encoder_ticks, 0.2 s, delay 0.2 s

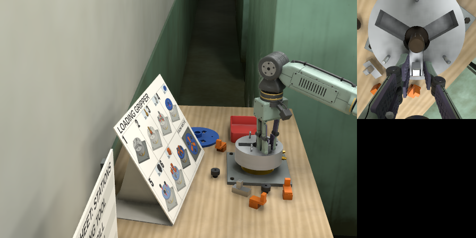R joints -97 106 71 103 -111 -103 31, 563 308 968, 0 0 -100, -67 -74 0, 23. Torso joints 586. Base. Camera 291 1678 1656, 34 -85 -40, -93 -38 0
941,3259,2859,3224,787,871,2398,23,586,0,0,2048

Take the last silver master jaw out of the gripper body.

941,3259,2859,3224,787,871,2398,7,586,0,0,2048
